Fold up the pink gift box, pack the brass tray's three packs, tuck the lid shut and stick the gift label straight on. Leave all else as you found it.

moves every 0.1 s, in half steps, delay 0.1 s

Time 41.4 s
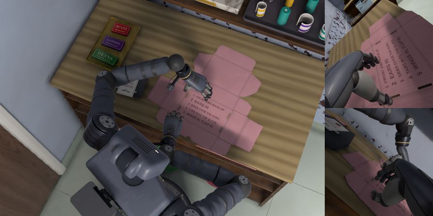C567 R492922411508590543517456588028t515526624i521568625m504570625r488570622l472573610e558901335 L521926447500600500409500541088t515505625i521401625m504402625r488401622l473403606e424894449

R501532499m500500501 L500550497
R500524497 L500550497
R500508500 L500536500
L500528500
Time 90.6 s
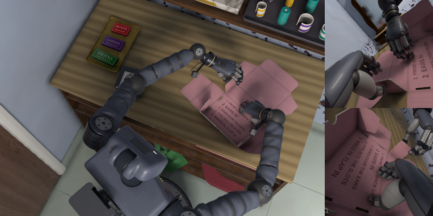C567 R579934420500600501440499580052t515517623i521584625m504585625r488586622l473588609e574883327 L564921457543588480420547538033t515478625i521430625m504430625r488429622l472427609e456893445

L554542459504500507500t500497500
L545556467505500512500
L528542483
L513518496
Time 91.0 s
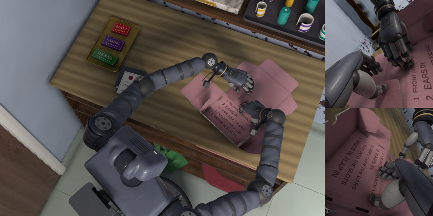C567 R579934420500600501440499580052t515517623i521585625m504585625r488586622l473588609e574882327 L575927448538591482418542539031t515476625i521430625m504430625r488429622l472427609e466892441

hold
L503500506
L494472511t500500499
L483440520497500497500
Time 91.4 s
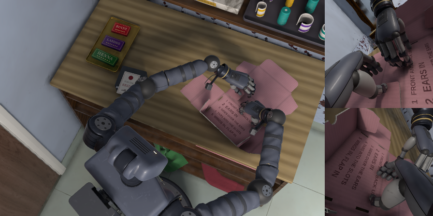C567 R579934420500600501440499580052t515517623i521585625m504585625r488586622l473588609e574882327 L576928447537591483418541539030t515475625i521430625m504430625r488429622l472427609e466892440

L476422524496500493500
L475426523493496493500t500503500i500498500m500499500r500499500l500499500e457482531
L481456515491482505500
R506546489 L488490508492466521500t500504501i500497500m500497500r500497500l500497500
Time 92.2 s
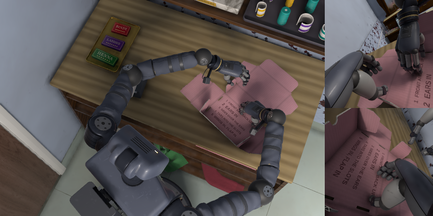C567 R579934419500600500440500580059t515513624i521586625m504586625r488587622l473589609e575882326 L566911452531594487406532508038t515480624i521427625m504427625r488426622l472424609e451883452

R468478486t500491500i500508500m500508500r500507500l500506498e512492475 L484498501492454527500t500502500r500498500
R465484486t500497500i500503500m500503500r500503500l500502499 L484500504492454527500t500503500i500498500m500497500r500497500l500497500
R468488486t500492500i500508500m500508500r500508500l500507497 L486502505492454527500
R468492486t500496500i500504500m500504500r500504500l499504498 L487500504492454527500t500503500i500497500m500497500r500497500l500497500
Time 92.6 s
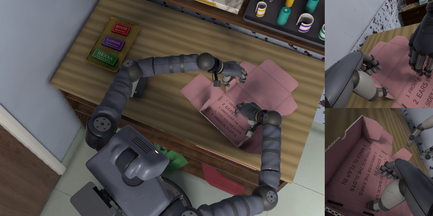C567 R573930416500600500440500580076t515502624i521592625m504592625r488593622l473593608e578881321 L563911453515598488404512474043t515482624i521424625m504424625r488423622l472421609e453878453

R468502486t500493500i500506500m500507500r500507500l499507497 L487500504492454527500i500498500
R469514487 L486500505493456528500t500503500i500497500m500497500r500497500l500497500e537474493
R483532494m500503500 L484502504493456528500e539472492
R496542498l500502499 L487502504493458525500m500499500
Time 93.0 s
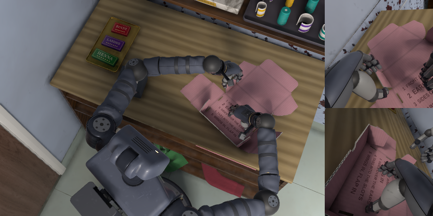C567 R566930413500600500440500580090t515494625i521599625m504599625r488600622l472598606e578883317 L559911454500599485418491443049t514485624i521421625m504421625r488420622l472418609e459874452

R500542500 L491502502495474515500
R500540497
R502542496
Rm499503502
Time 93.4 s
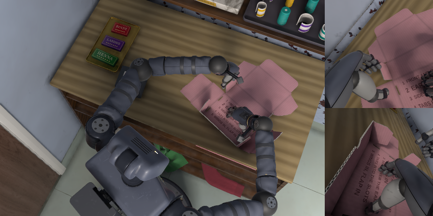C567 R565935413500600502440498580092t514492624i521600625m504598624r488601622l472600605e577885317 L556911454492598480433480428052t514487624i521420625m504420625r488419622l472417609e464871451

Rt501503501
Rt501504501i500501500m499504503 L506506503499500501500
Rm499505503 Li500499500
Rt501504501m499505503 Lt500506501i500491500m500497500
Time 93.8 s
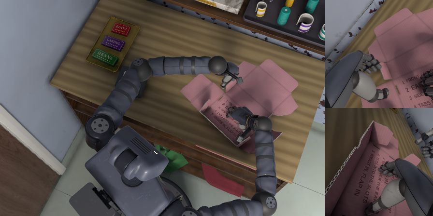C567 R565935413500600502440498580092t515491624i521600626m504598624r488601622l472600605e577885317 L556911453492598480433480428052t514487624i521420625m504420625r488419622l472417609e464871451

Rt501505501m499506502 Lt499522499i500475495m500484498r500491500l500496500
Lt499536493i500461488m500468493r500479497l499484495
Rt501505501m499507502 Lt501541483i500463484m500460486r500461488l498470486
Rt501506501 Li500477488m500466484r500461484l497466479
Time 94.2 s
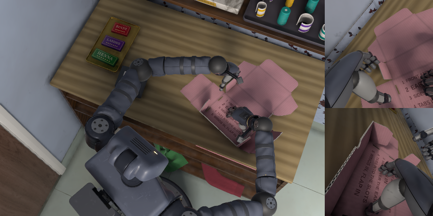C567 R565935413500600503440498580093t515492624i521600626m504598625r488601622l472600605e577886316 L556911453492598480433480428092t514507624i521396621m504404624r488410621l472411608e464871451

Rm499507502 Lt499514489i500488492m500480489r500473487l500478484
Rm498508501 Lt500505495r500487492l500490490
Rt501506501 Lt500502497l500495494
L507510505499500501500
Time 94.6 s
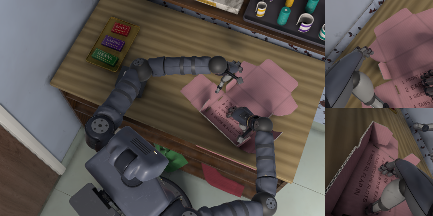C567 R565934413500600503440497580092t515492624i521600626m505599625r488601622l472600605e577886316 L556911453492598480433480429096t514535608i521371608m504370609r488371606l470379589e464871451

R500546497m498508501 L520536495491498508500
R500550497t501506502 L530562489484496515500l499498497
Rm498509501 L524574491488498514500
Rt502507502 L509570498
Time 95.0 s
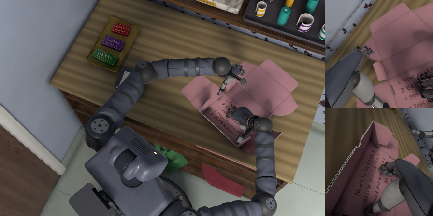C567 R565935413500600503440497580093t515492624i521600626m504598625r488601622l472600605e577886316 L559917451487596474435472429096t515536606i521371607m504370608r488369604l470376585e469873448

Rt502507502 L492552494
Rm497510501 L481526488500500497500
Rt502508502 L475498482505500490500
Rt502508501m497511500 L474478480511502485500
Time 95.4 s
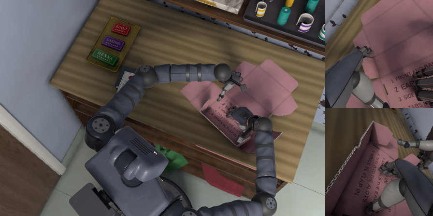C567 R565935413500600503440497580092t515493624i521600626m504598625r488601622l472600605e577886316 L557927448485595473436470430096t515536606i521371607m504369608r488369604l470377586e468878447

L470474476513502485500e448496526
Rm497512500 L467480470512500486500m500506503
L466486469510500491500m499507503
L469492472507500493500m500501501
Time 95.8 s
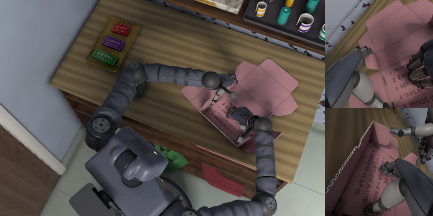C567 R565935413500600503440498580092t515493624i521600626m504599625r488601622l472600605e577886316 L550921442496598483433485428096t515536606i521371607m504369608r487369604l470377586e457878452

R501550499t502508502 L469500472506500495500m500499500
Rt502509502m497512501 L466508471504500496500
L466516474506504495500
L470524479507504493500
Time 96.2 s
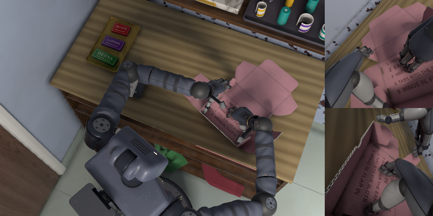C567 R565935413500600503440498580092t515493624i521600626m504599625r488601622l472600605e577886317 L542919435502599489432493427096t515536606i521371607m504370609r488369604l470377586e450880453

L494528481512486489500
Rt503509502m497512500 L519526485513466485500e533526480
L533516489506460483500
L533510494501462486500
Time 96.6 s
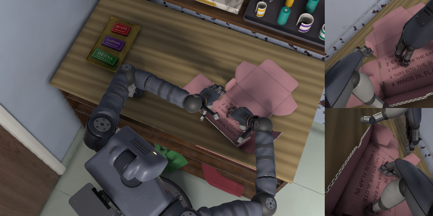C567 R565934413500600503440498580092t515493624i521600626m504599625r488601622l472600605e577886316 L540923430511599498440506420096t515536606i521371607m504370609r488369604l470377586e450885452

L530510497496464487500t503500500
Rm497512500 L531512499495466488500t505500500
Rm497513500 L523514501496478493500
Lt506500501
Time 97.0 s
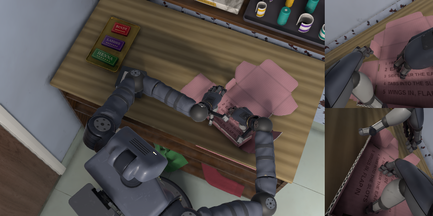C567 R565934413500600503440498580092t515493624i521600626m504600625r488601622l472600605e577886316 L545923428522598501464509407096t511537605i521371607m504370609r488369604l470377586e458889447

Lt506500501
Rm498509500 Lt506500501
Rt501507501i500499500m500501500 Lt506500501
Rt501511502i500496501m501495501 L508512503
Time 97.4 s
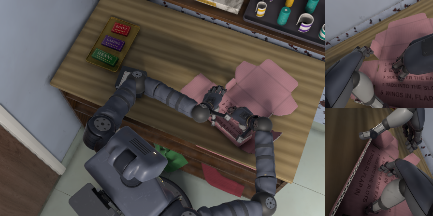C567 R565935413501600503440498580096t515492624i521600626m502607625r488601622l472600605e577886317 L546923428523597500467508406096t514536606i521371607m504370609r488369604l470377586e458890446

Rt501517503i500493502m502491502 L507500502
Rt501521503i500492502m502491502 L507484502t505500500
Rt500519503i500493501 L506466503e513478505
Rt500520503 L504454507500500503500t498500499
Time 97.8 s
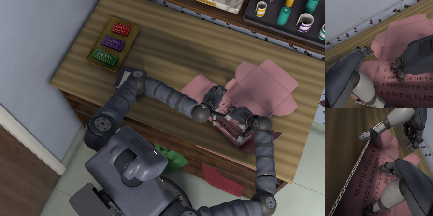C567 R565935413500600502440498580096t515491624i521599626m503607624r488601622l472600605e577886317 L546921427523597501467509406096t519536607i521371607m504370609r488369604l470377586e459889446

Rt500521503 L506454519497506506500t496500499
Rt500520503 L514462533494514511500
L520476552491524517500t498500500
L522488563486530521500
